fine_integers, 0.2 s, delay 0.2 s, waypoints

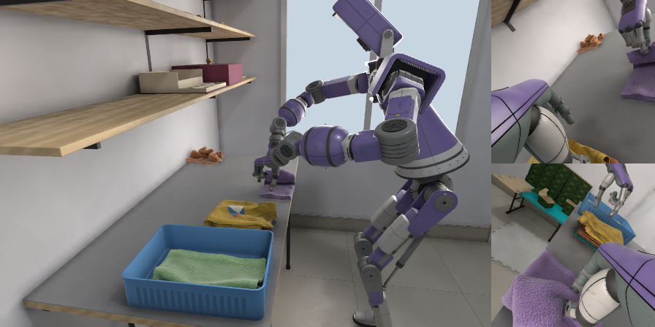R 484 -35 75, 1 11 -99, 3 99 11, 0, tips 15 38 123, 16 58 124, 7 45 63, -10 43 56. L 489 271 144, 16 -13 -98, -76 62 -21, 31, tips 15 -15 124, 15 -79 125, 7 -43 74, -10 -40 66. Base. Camera 320 1302 569, 21 -92 -32, -98 -21 -3
48437,-3474,7470,419,31317,1715,0,1460,3773,12294,1600,5787,12398,656,4501,6313,-1011,4294,5568,48851,27136,14381,-12996,27464,-2866,3135,1478,-1465,12437,1511,-7871,12510,658,-4330,7436,-1001,-4035,6602,0,0,0

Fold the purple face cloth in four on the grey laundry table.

48452,-150,5296,422,31320,2020,0,1717,5668,11516,1907,4050,11672,651,4511,6392,-1011,4310,5662,48838,27067,14325,-12998,27467,-2866,3059,1487,-1464,12437,1515,-7840,12513,656,-4328,7444,-1007,-4082,6538,35,-1,1
